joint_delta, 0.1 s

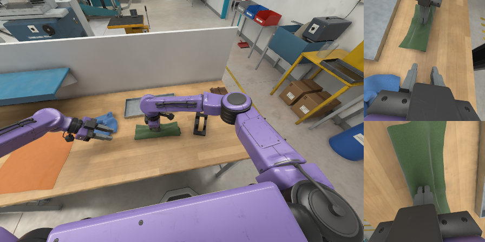R joints 86 4 79 75 -63 -94 14, 495 61 31, 0 0 -100, 100 -9 0, 4. L joints 129 71 30 101 -16 -68 -72, 467 287 95, 0 -67 -74, -100 -1 0, 34. Torso joints 758. Base. Head -10 55. Camera 121 -12 623, 56 -10 -82, -17 -98 0

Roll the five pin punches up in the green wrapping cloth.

R502505496519500504512504 L501500500500500500500500 B500500500
